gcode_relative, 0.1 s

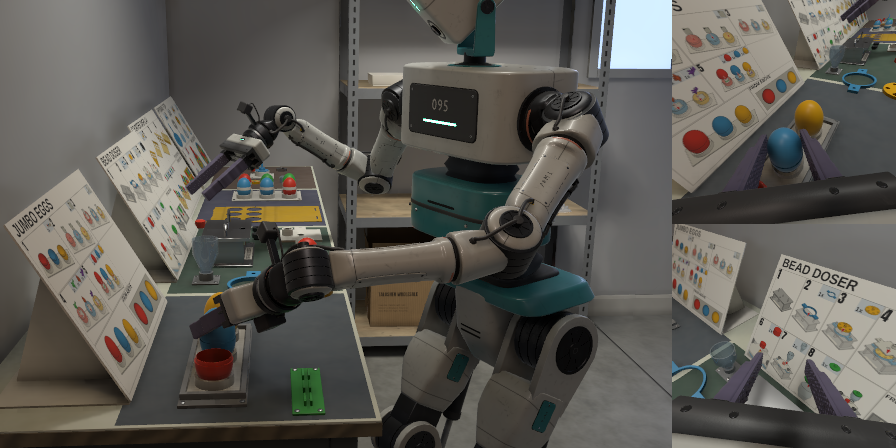R 448 -468 962, 82 8 -57, 9 -100 0, 72. L 641 79 866, 19 -83 -53, -97 -23 0, 54. Base. Camera 1081 1181 1325, -50 -83 -24, -86 51 1

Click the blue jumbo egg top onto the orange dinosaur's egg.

T2 G91 G1 X0.0 Y0.1 Z-5.1 A0.0 B0.0 C0.2 S48.0
